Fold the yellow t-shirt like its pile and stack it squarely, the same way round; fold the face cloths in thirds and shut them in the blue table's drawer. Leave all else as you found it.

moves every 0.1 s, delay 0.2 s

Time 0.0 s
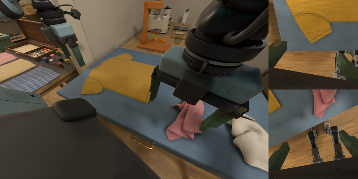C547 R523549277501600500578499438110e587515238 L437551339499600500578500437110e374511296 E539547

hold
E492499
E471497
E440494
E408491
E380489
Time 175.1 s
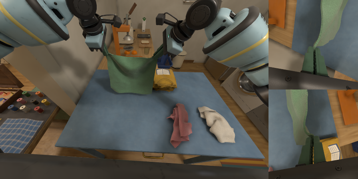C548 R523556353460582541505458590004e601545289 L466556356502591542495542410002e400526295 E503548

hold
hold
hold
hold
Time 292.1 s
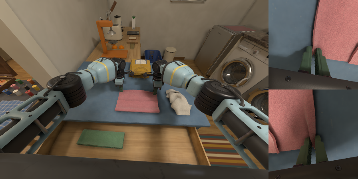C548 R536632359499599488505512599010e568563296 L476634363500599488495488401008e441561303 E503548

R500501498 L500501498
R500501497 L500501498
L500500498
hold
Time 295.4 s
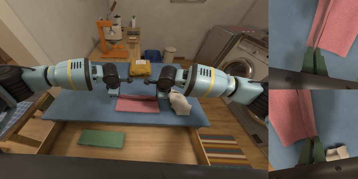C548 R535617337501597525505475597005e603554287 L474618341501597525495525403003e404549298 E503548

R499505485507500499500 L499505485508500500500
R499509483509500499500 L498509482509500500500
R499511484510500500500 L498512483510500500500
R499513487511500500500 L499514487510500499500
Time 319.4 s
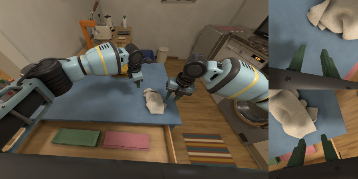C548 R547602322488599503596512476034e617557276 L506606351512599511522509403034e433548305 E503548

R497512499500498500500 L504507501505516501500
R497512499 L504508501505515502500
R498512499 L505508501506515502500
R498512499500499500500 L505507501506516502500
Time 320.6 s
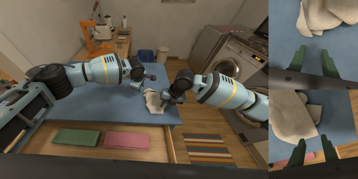C548 R543618321488599502597512481034e615565276 L512615353519595526451532419034e433552304 E503548

Re501498500
L500499500
hold
L500501500
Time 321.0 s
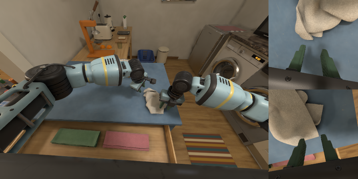C548 R543620321488599502598512482034e614566276 L513616353521594527442534426034e432552304 E503548

hold
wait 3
R499504500 L503505502500494500500
R498509500 L506510504500487500500
R498511500 L507513505500485500500
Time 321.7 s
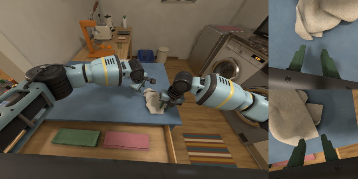C548 R543620321488599502598512482034e614565276 L513617353521594527443534426034e432552304 E503548

R499511501 L507512505500485500500
R498511501 L507511505500485500500
R498510500 L507511504500486500500
R499508500 L504509503500491500500
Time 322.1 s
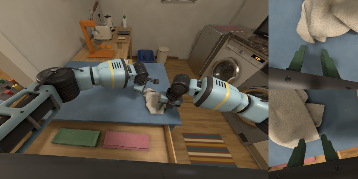C548 R542625321488599502598512482034e613567276 L516622354515594531459534415034e439555304 E503548

R500506500 L501506502
R499505500 L499505502
R499505500 L500505501
R500505500 L501505501
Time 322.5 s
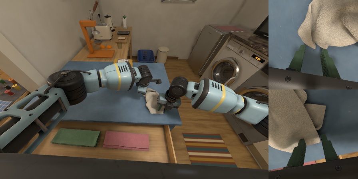C548 R542628321488599502598512482034e612569276 L517625356510594532472534410034e444557303 E503548

R501505500 L501505501
R500505500 L501505501
R500505500500500500494 L500505501500500500494
R499503500 L500503502
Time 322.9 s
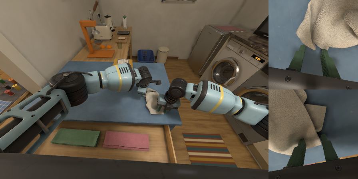C548 R541631321488599502598512482034e612570276 L518628356510594532471534410034e445559303 E503548

R499502500500500500492 L501501502500500500489
R499502500 L501500502
R499502500500500499495 L500500502500500500495
R498502500 L500500502
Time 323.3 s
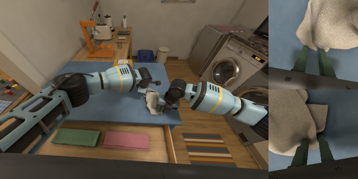C548 R541631321488599502598513482023e612571276 L518629357510594532471534410023e446560303 E503548

R499502500499500500496 L501500502500500500495
R498502500 L501500503
R499503499500500500495 L501500503500500500496
R498502500
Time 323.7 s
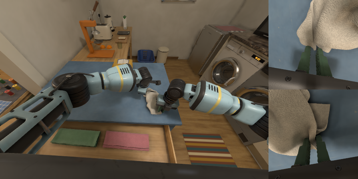C548 R540631322488599502598512482014e611571277 L518629358510594532471534410013e447560303 E503548

R499503500499500499497 L501500502501500500497
R498503499
R498502499 L501500502500500500500
R498503500500500500500 L501500503
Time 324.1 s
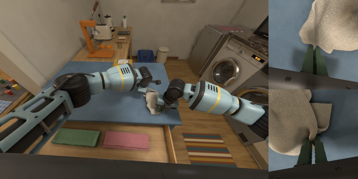C548 R539631322488599502598512482008e611571277 L518629359510594533471534410003e448560302 E503548

R497503500
L500499501
R498502500
L500499501
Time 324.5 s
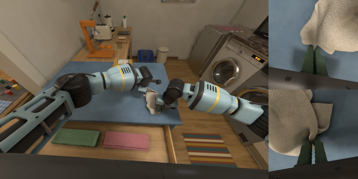C548 R539631322488599503598512482008e610571277 L519629360510594533471534410003e448560302 E503548

R499501500 L500499501
hold
hold
hold
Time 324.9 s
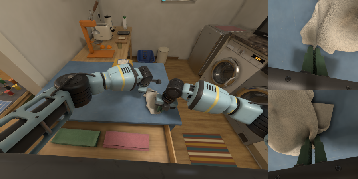C548 R538631322488599503598512482008e610571278 L519629360510594533471534410003e449560302 E503548

R500497500500499500500 L498496500499499500500
R500492500500498500500 L497491499
R500489501500497500500 L497489499498499500500
R501489501500497500500e502491503 L497490499498499500500
R501489501500497500500 L497491499498498500500e496492501
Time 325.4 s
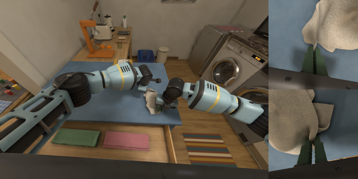C548 R538629322488599502598512483008e610570278 L518627360510594532472533410003e448559303 E503548

R501488501500496500500 L497490499e497491502
R502485502501494500500 L495487499498498500500
R503483503501491500500 L492487498497498500500
R504481504501490501500 L492485498498498500500
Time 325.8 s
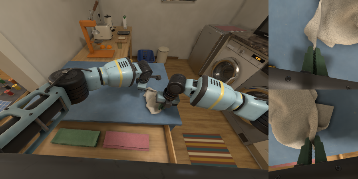C548 R539625322488599502598512488008e611567279 L517623359509595530474531409003e446555303 E503548

R504482503501489501500 L492485498498498500500
R504482503502489500500 L492486498497498500500
R503482503502490500500 L493486499497498500500
R502489501 L496491499
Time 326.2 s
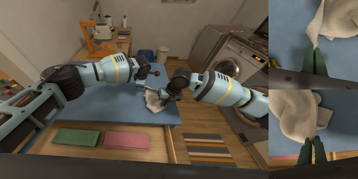C548 R541616323487599502599513504008e612563279 L513615358508596527477528407003e443552304 E503548

hold
L500501500
hold
R500499502500499500500 L499499500
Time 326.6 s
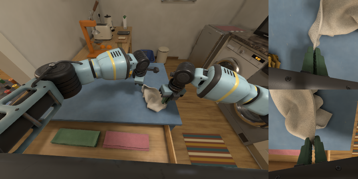C548 R541611324487599503598513513008e613561279 L511612358508597524479526406003e441550304 E503548

R499492507502493500500 L494492501501499499500
R498485512505487500500 L488485503
R497482514506485500500 L486482505501499498500
R497481514506485500500 L486481505501499498500
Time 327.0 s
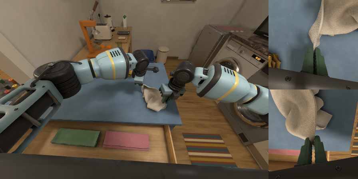C548 R541610325487599503598513517007e612560279 L510610358508596525479526406003e439550304 E503548

R498481514506485500500 L486481504502499498500e483488500
R498482514506486499500 L487481504502500498500
R498481515506486499500 L486481504501500498500
R497481514506485500500 L486482504501499498500
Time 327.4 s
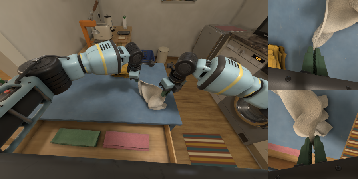C548 R540602332485598509591510540007e611556281 L504602360511596527482529406003e432545305 E503548

R497481514506485500500 L486482504501499498500
R498482514506485500500 L486481504501499498500
R498481515506485500500e496488504 L486481504502499498500
R497481515506485499500 L486481504502499498500
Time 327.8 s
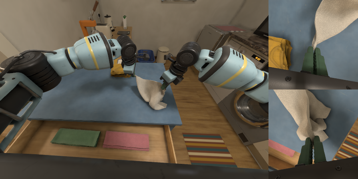C548 R539593338483597515580505560005e609553283 L498594362513595529483531406003e425542304 E503548

R496480515506486498500 L487480505501499498500
R495479516507488497500 L488479506501499498500
R495478518508488497500 L488478506501499497500
R495479518508488496500 L488478505501499497500
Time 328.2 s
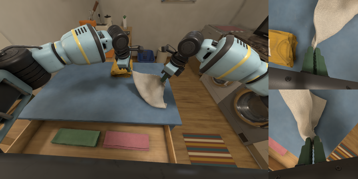C548 R538585345481596519564498577005e607548285 L492585364516593532486534407003e420539303 E503548

R495479518507488496500 L487478505502499498500e489489496
R494478517507488496500 L488478505502499498500e490489496
R495478518508488497500 L488479506501499497500e492491497
R495479518508488497500 L488479506501499497500
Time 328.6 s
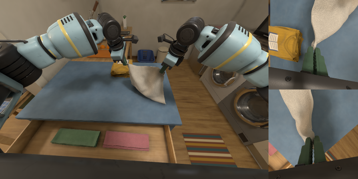C548 R536577351482595526550486585005e602543288 L487577367519592534488536407003e415535302 E503548

R494478518508488496500 L488478505502499497500
R494478517507488496500 L487478505502499498500
R494478517507488497500 L488478505502499498500
R495479517508488497500 L488478506501499497500
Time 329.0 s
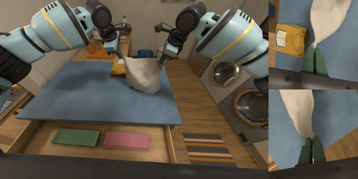C548 R533567359481592533532474591005e597538290 L482567369522591536491539408003e411532300 E503548

R494478517508488496500 L488479506501499497500
R495479517507489496500 L489480505502499498500
R496487510505493498500 L493488503
R499496503 L497496501500500499500
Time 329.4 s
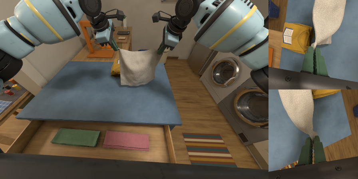C548 R530556368479589540511461592005e592534292 L475556372525589539495541409003e408529299 E503548

hold
R501501500500500500500
hold
hold
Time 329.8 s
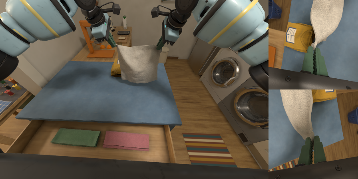C548 R529553371478588543505457590005e590532293 L474553373526588540496542409003e408528298 E503548

hold
R500500500
hold
hold
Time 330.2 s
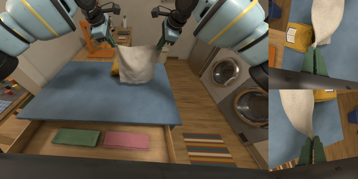C548 R529553370478588543504457590005e590532293 L474553373526588540496542409003e408528298 E503548

hold
hold
hold
hold
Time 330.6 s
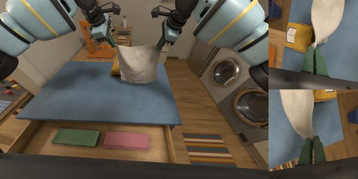C548 R529553371478588543505457590005e590532293 L474553373526588540496542409003e408528298 E503548

hold
hold
hold
hold
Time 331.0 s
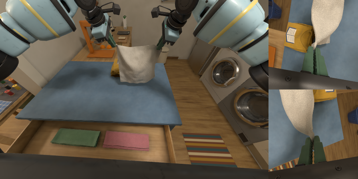C548 R529553371478588543505457590005e590532293 L474553373526588540496542409003e408528298 E503548

hold
hold
hold
hold
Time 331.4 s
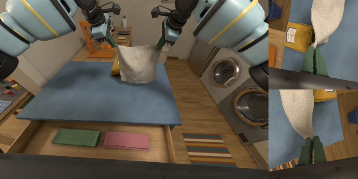C548 R529553371478588543505457590005e590532293 L474553373526588540496542409003e408528298 E503548

hold
hold
hold
hold
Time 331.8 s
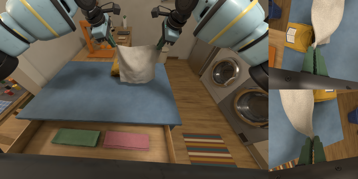C548 R529553371478588543505457590005e590532293 L474553373526588540496542409003e408528298 E503548

hold
hold
hold
hold
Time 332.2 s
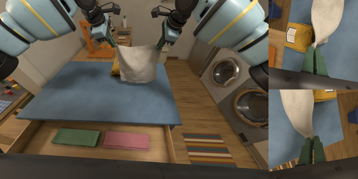C548 R529553371478588543505457590005e590532293 L474553373526588540496542409003e408528298 E503548

hold
hold
hold
hold
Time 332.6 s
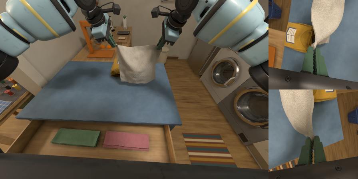C548 R529553371478588543505457590005e590532293 L474553373526588540496542409003e408528298 E503548

hold
hold
hold
hold
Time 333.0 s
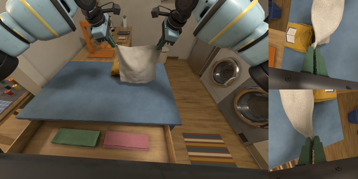C548 R529553371478588543505457590005e590532293 L474553373526588540496542409003e408528298 E503548

hold
hold
hold
hold
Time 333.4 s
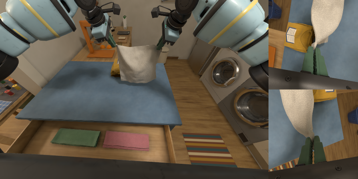C548 R529553371478588543505457590005e590532293 L474553373526588540496542409003e408528298 E503548

hold
hold
hold
hold
